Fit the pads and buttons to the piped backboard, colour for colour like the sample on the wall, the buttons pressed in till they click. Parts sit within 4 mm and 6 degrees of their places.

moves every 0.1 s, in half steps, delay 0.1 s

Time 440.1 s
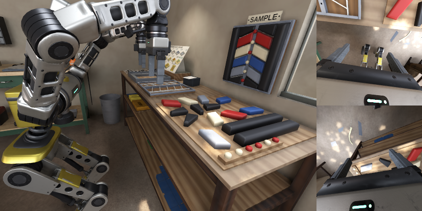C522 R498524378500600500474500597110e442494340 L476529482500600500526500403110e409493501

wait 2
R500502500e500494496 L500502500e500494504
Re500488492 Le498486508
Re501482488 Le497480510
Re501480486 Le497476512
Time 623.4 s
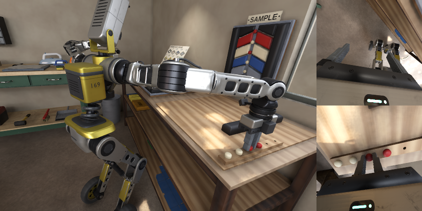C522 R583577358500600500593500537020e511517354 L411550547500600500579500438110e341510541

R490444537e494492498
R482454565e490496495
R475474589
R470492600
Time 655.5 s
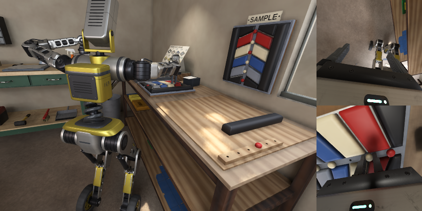C522 R536578572500600500592500538020e526533501 L367549531500600500598500479110e306509496

hold
R500506500
R500498500
R500494500
hold
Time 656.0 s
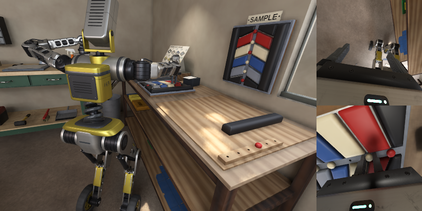C522 R536578572500600500592500538020e526533501 L367550531500600500598500479110e306510496

hold
R500498502500500500516
hold
hold
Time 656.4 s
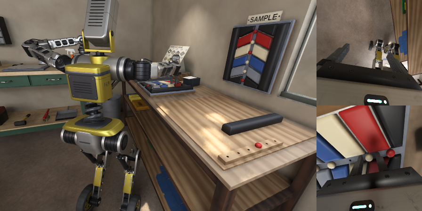C522 R536577572500600500592500538036e525532501 L367549531500600500598500479110e306509496

R500496498
R502478492
R507462482
R519466453
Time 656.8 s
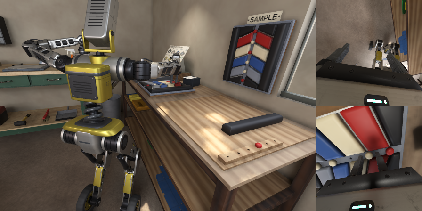C522 R537573570500600500592500538036e527531500 L367550531500600500598500479110e306510496

R531480424
R538494404
R540500396
R541502392
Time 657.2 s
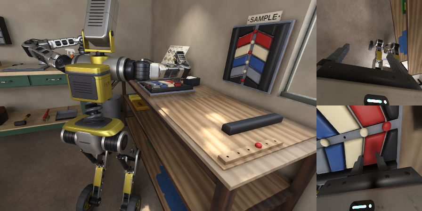C522 R545570552501600501592499538036e543534482 L367550531500600500598500479110e306510496

R539502392
R539500392
R539500392
R537500392
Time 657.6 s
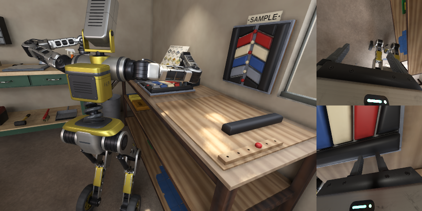C522 R554570525500600500592499538036e553534458 L367550531500600500598500479110e306510496

R537502392
R536500394
R534500394
R533500392
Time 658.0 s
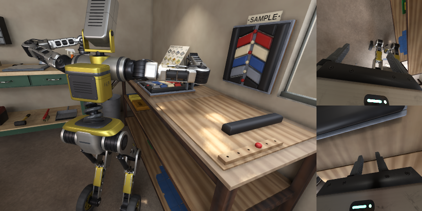C522 R561570505500600500592500538036e554528434 L367550531500600500598500479110e306510496

R533500392e480464399
R532500394e470466400
R532500394e463468408
R533500392e457472411
